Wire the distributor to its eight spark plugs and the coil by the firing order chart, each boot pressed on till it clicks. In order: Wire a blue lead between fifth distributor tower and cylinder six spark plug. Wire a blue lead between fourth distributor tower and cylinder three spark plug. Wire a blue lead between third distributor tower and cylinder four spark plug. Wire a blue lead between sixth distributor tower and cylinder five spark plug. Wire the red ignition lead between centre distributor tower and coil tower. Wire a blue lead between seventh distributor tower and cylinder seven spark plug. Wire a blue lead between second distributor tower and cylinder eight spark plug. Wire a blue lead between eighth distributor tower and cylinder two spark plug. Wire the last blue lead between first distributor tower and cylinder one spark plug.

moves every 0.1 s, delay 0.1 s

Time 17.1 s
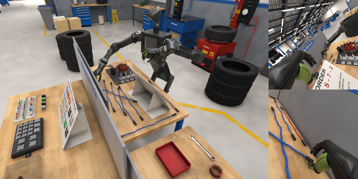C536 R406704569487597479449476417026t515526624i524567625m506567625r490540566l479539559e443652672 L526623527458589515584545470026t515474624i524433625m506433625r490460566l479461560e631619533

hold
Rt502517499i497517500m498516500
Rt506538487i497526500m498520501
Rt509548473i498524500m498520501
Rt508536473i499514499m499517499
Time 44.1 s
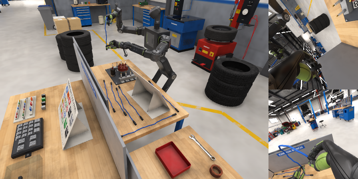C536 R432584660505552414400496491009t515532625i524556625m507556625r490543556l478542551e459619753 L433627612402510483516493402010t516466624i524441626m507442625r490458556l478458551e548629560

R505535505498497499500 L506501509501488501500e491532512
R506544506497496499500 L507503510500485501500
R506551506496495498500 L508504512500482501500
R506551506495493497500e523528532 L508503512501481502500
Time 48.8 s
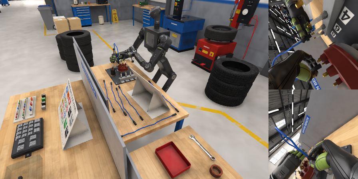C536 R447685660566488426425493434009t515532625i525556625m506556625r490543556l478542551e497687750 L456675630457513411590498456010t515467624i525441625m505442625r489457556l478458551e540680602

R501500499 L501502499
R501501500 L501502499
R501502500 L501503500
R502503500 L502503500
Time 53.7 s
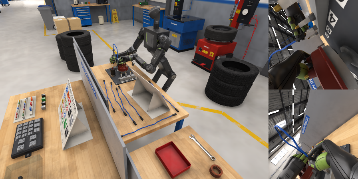C536 R446688660566487426425492434009t515532625i524556625m505555625r490543556l478542551e498688749 L458683627457514411590503457000t505449617i525436627m506440626r489457556l478458551e545682599

hold
hold
hold
hold
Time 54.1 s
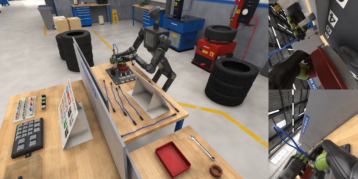C536 R446688660566487426425492434009t515532625i524556625m506556625r490543556l478542551e498688749 L458683626458514410591503458000t506448617i525436627m506440626r489457556l478458551e545682600

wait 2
L512506510
L510505514
L509503517
L508502519
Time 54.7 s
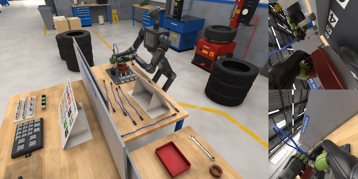C536 R447688660566487426425492434009t515531625i524556625m506556625r490543556l478542551e498688749 L458683627459513410591503459000t506449617i526436627m506441626r489457556l478458551e545683601

L508502519
Lt515469479i492533485m498527484
L509502518
hold
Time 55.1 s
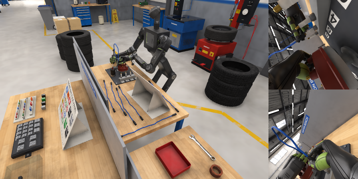C536 R447688660566487426425492434009t515531625i524556625m506555625r490543556l478542551e498688749 L458683627460513410591502459000t506450618i526436627m506442625r489457556l478458551e544683602

hold
hold
hold
L507501515
L505500513t514473484i493529488m498523487
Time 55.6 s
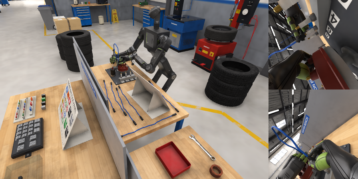C536 R447688660566487426425492434009t515531625i524556625m506555625r490543556l478542551e498688749 L458683627459513410591502459000t506451618i526437627m507442626r489457556l478458551e544682602

L503498511t512479489i494524490m498519489
L502496510t512483492i495522492m499516491
R502496501 L503493509t511485494i495519493m499515492
R501493500 L504491508t510487495i494517494m497513493
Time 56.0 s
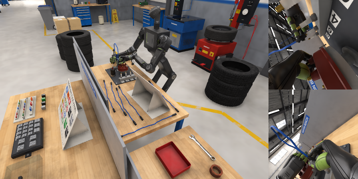C536 R447688660566487426425492434009t514532625i524556625m506556625r490543556l478542551e498688749 L457682628458514410591501458000t507452619i527439627m508443626r489457556l478458551e543682601

R501489500 L504488508i494518494m495514494
R502486500t501523492i499496498 L503487504t508487495m497512494
R501489499 L501487499t507491497i498507497m499510495
R500492498 L500489498t507491497i499506498e494495497
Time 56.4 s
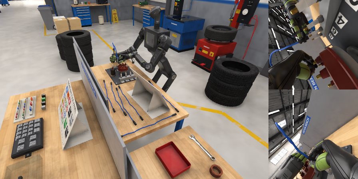C536 R447684661566487426425492434009t512531625i524555624m506556625r490543556l478542551e497687750 L458678630457514411590501456000t510454621i523448624m506445626r489457556l478458551e542681602

R500494499
hold
Li498507497
Lt506489496
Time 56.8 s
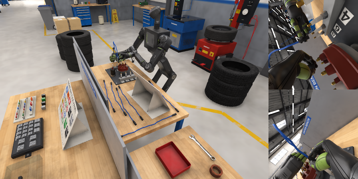C536 R447682660566487426425492434009t513531625i524555624m506556625r490543556l478542551e497687750 L457676630457515411590501456000t511455621i524448625m506446626r489457556l478458551e541680601

R502498500t502523492i499496499 L502497500m499509495
R500494501 L502493501
R498488503 L503488503t506488495
R495482508 L505484507
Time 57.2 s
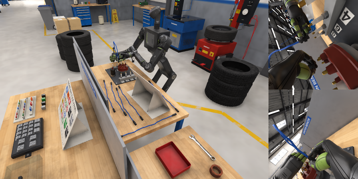C536 R447682661566487426425492434009t513531625i524555625m506556625r490543556l478542551e497687751 L457675630457515411590501456000t511455622i523448624m506446625r489457556l478458551e540680601

R492478512501502501500 L506482510500501500500
R491472515503504501500e493487521 L506481512500503501500
R492466516505506502500t503523492m499486492 L506481512500505501500
R495460515507508503500 L504483511500508501500
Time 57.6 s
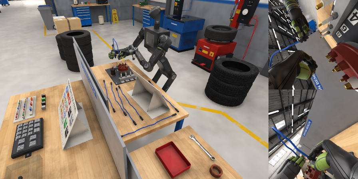C536 R443673665564489424423493436009t513531625i524555625m506556625r490543556l478542551e494683756 L459668634455515412589501454000t512455621i523448624m506446625r489457556l478458551e538679603

R498456512509510503500 L502486507501510502500
R502452508511513503500 L499490502501512502500
R506449505512514504500 L496493498501515502500
R509448504512514504500 L494495495501517503500
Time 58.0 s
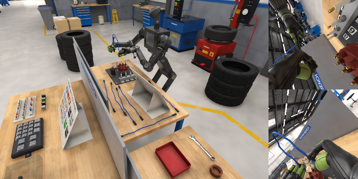C536 R440655670552503415415497448009t515531625i524556625m507556625r490543556l478542551e492672772 L459662638442514420581503442000t512455621i523448624m506446625r489457556l478458551e538678600

R509448503511513504500 L494495494501517503500
R509450503510512503500 L493496494501516503500e511484468
R508452504510511503500 L493496493501516503500e511482470
R506451505509511503500 L492497493501516502500
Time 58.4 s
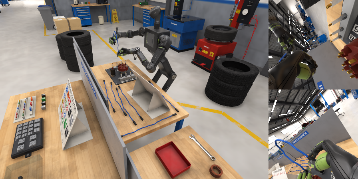C536 R442638672536519409407499463009t515531625i524556625m507556625r490543556l478542551e486642788 L455660637426512434567506426000t512455621i523448624m506447625r489457556l478458551e544673586

R503449506508510502500 L492496493501517502500
R501447508506508501500 L491495493502518502500
R500445509505506501500 L490493493502518503500
R500445510504504501500 L489491495501518503500
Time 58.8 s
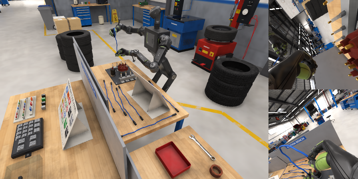C536 R442614675519534408402499480009t515531625i524556625m507556625r490543556l478542551e483632788 L450659635410510457544510411000t512455621i523448624m506447625r489457556l478458551e550665575

R500445510503503501500 L488488496501517503500
R499444511503503501500 L486483497501517503500
R499444511503503501500 L484479499501517503500
R499446510502503502500 L484477500501517502500
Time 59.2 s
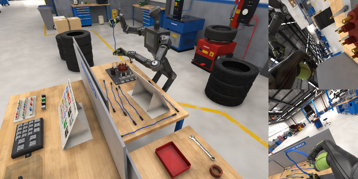C536 R440594679513538409401498485009t515531625i524556625m507555625r490543556l478542551e474627779 L445655634403507478523513403000t512455621i523448624m506447625r489457556l478458551e551657568

R499448509502503502500 L484476500501516502500
R500454508502503501500 L486477501501513502500
R501462507502502501500 L488480502501511502500
R501473505501502501500 L492486501501508501500
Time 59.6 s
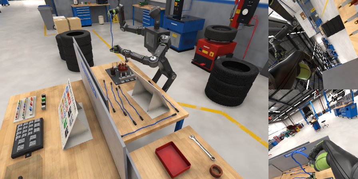C536 R438570684508542410401497489009t515531625i524556625m507555625r490543556l478542551e466615769 L436644635400504504497514401000t512455621i523448624m506447625r489457556l478458551e545645566

R501482503 L495490501500505501500
R501490501 L498495501500503501500
R502495500 L500497500
R502498500
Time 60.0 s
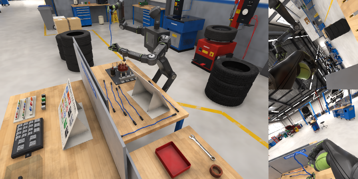C536 R438562686507543410400497491009t515531625i524556625m507555624r490543556l478542551e465609765 L433640636401502512488515402000t512455621i523448624m506447625r489457556l478458551e542641567

hold
hold
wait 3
Lt503492497i499505498m500506497
Lt501498500i500501500m500501500
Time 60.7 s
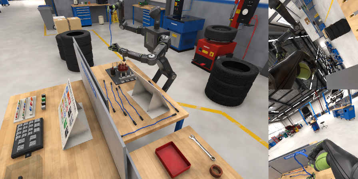C536 R438561686507543410400497491009t515531625i524556625m507555624r490543556l478542551e465609765 L433640636401502513488515402000t512455621i523448624m506447625r489457556l478458551e542641567

Rt500523492m498488494 Lt500502500i500498500m500498500
Lt500503500i500496500m500497500
Lt501507500i500493500m500492499r500500501l500500501
Lt502515502i500487501m500489500r501502503l501502503
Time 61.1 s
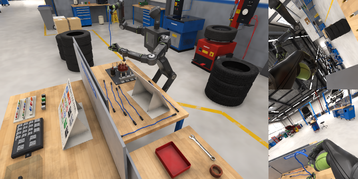C536 R438561686507543410400497491009t515531625i524556625m506555625r490543556l478542551e465609765 L433640636401502513488515402000t512458622i523445624m506444626r489457556l478458551e542641567

Lt502513502i500490501r501503504l501502505
Lt502509502m500495500r500500505l500501503
Lt501504501r500501504l500500502
Li500499500r500500502l500500502
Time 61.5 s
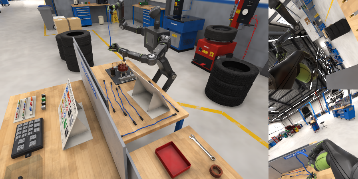C536 R438561686507543410400497491009t515532625i524556625m506555625r490543556l478542551e465609765 L433640636401502513488515402023t514472624i523434626m506433625r490459561l478460555e542641567

Lr500500502
Rt499522492 Lt500501500r500500502
Rt498517495i499496499m500491496l500500499 Lr500500502l501500502
Lr500500502
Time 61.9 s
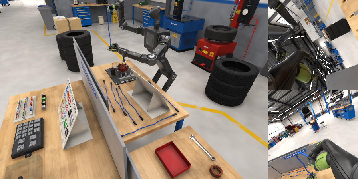C536 R438561686507543410400497491009t515532625i524556625m506555625r490543556l478542551e465609765 L433640636401502513488515402025t514473624i523433626m506433625r490459564l478460557e542641567

L502499499r500500502
Rt498513496i499496499 L506499499l500500501
Rt502505498m500498500 L512498498
Rt501495502i501502501m501504503r500499502l501499502 L519498497
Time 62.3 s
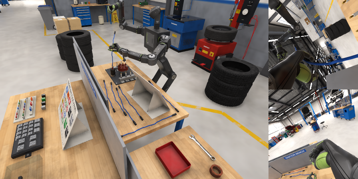C536 R438561686507543410400497491000t514543622i523552624m506550623r490543556l478542550e465609765 L434640636401502513488515402026t514474624i523433626m506433625r490459566l479460559e542641567

Rt501499502i501499501m500500502r500497510l501497509 L517498497
Ri501498501r500497510l501498509
Rt500503500m500498500
Rt500506498i499496499m500497499r500500501l500500501 L501499500
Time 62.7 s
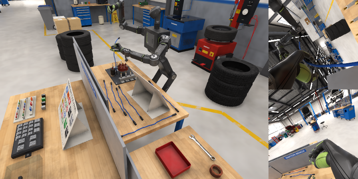C536 R438561686507543410400497491000t515540624i524552626m506551625r490540564l479539558e465609765 L439639635401502513488515402026t514474624i523433626m506433625r490459566l479460559e547641564

Rt501514495i498493497m500493497r500500497l500500498
Rt502515494i498492497m499492496l501500497
Rt501506498i499497499m500497499r500500497
Rt500503499i499499499m500499499r500500497l501501497
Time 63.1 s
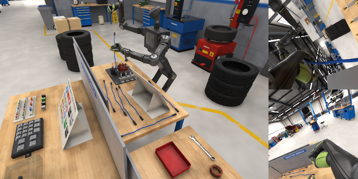C536 R438561686507543410400497491000t515543624i524550625m506550625r490540563l479539557e465610765 L439640635401502513488515402026t514474624i523433626m506433625r490459566l479460559e547641564

Rr500500497
Rr500501498l500501498
hold
hold
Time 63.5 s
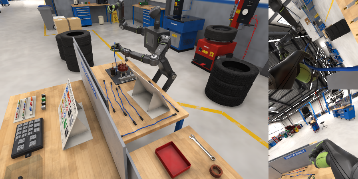C536 R438561686507543410400497491000t515542624i523551625m507551625r490541560l479540554e465610765 L439640635401502513488515402026t514474624i523433626m506433625r490459566l479460559e547641564

Lm500499500
Rt501503499m499498500l500500501
Rr500500501
Rt500503499m500498499
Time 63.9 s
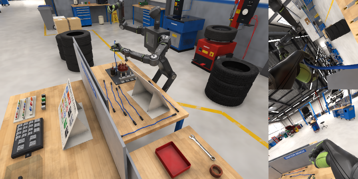C536 R438561686507543410400497491000t515542624i523551625m506551625r490541560l479540555e465610765 L439640635401502513488515402026t514474624i523433626m506432625r490459566l479460559e547641564

hold
Rm500498499
Lm501501500
hold
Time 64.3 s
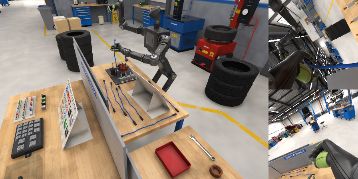C536 R438561686507543410400497491000t515542624i523551625m506550625r490541561l478540555e465610765 L439640635401502513488515402026t514474624i523433626m506432625r490459566l479460559e547641564

hold
hold
Lm499500500
hold
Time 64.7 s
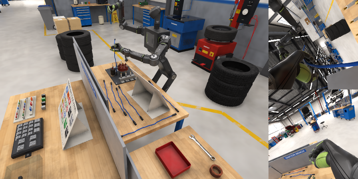C536 R438561686507543410400497491000t515542624i523551625m506550625r490541561l478540555e465610765 L439640635401502513488515402026t514474624i523433626m507433625r490459566l479460559e547641564

hold
hold
hold
hold
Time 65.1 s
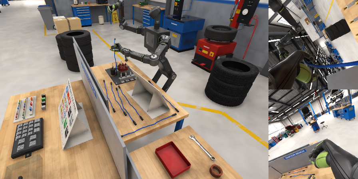C536 R438561686507543410400497491000t515542624i523551625m506550625r490541561l478540555e465610765 L439640635401502513488515402026t514474624i523433626m506433625r490459566l479460559e547641564

hold
Lm500499500
hold
hold
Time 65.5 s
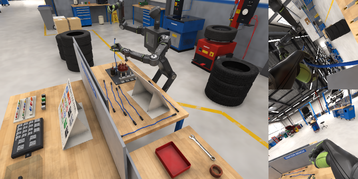C536 R438561686507543410400497491000t515542624i523551625m506550625r490541561l478540555e465610765 L439640635401502513488515402026t514474624i523433626m506432625r490459566l479460559e547641564

hold
hold
hold
hold
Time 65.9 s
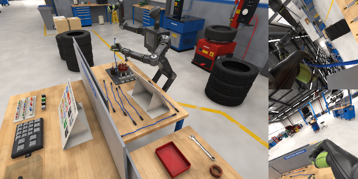C536 R438561686507543410400497491000t515542624i523551625m506550625r490541561l478540555e465610765 L439640635401502513488515402026t514474624i523433626m506432625r490459566l479460559e547641564

Lm500501500
R502500499501500500500i500498500
R503506499505500500500t500497500i500503501m500504500r500500501l501499501
R505512498510501500500t500488501i501512501m500513501r500500502l500500502
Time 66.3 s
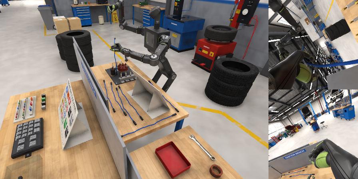C536 R438562686507544411400497491000t515542624i524551626m506550625r490541561l478540555e465609765 L439640635401502513488515402026t514474624i523433626m506433625r490459566l479460559e547641564

R507517497514501500500t500483500i501519501m500518500r500501504l500500502
R507521496516501500500t500486500i500514499l500500502
R507523495518501500500r500500502l500500502
R507524495519501500500
